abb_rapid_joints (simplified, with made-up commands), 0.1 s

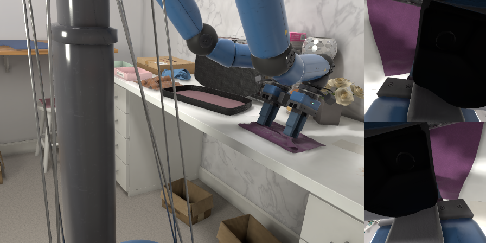R joints -16 29 59 6 -109 -74, 501 -75 780, -37 -1 -93, 93 1 -37, 22. L joints -19 31 56 8 -107 -69, 498 40 779, -38 -1 -93, -93 -1 38, 22. Torso joints 672. Base. Camera -302 -709 1126, 50 80 -32, 86 -51 6
T_ROB_R: MoveAbsJ [-15.8,28.9,59.1,5.7,-109.0,-74.1], v10, fine, tool0;
T_ROB_R: g_MoveTo 21.6;
T_ROB_L: MoveAbsJ [-19.1,30.8,55.6,7.9,-107.2,-69.1], v10, fine, tool0;
T_ROB_L: g_MoveTo 21.9;
Set_torso [671.7];
Set_base [0.0,0.0,0.0];

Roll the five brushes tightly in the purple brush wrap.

T_ROB_R: MoveAbsJ [-15.7,29.3,58.2,5.7,-108.7,-74.1], v40, fine, tool0;
T_ROB_L: MoveAbsJ [-19.0,31.2,54.8,7.8,-106.8,-69.4], v40, fine, tool0;
Set_base [0.0,-0.2,0.0];
